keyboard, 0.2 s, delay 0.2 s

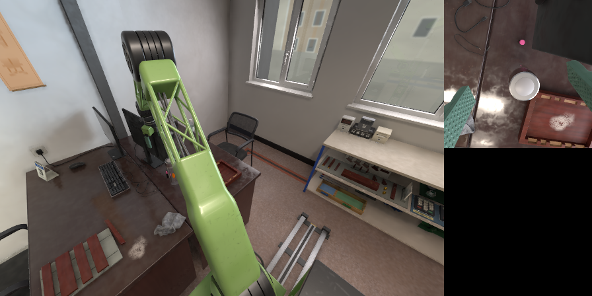R -432 578 898, -10 98 19, 29 -15 94, 104. Base. Camera 979, 0 58 81, 100 0 0

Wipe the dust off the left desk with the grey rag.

B 0 -3 0.0
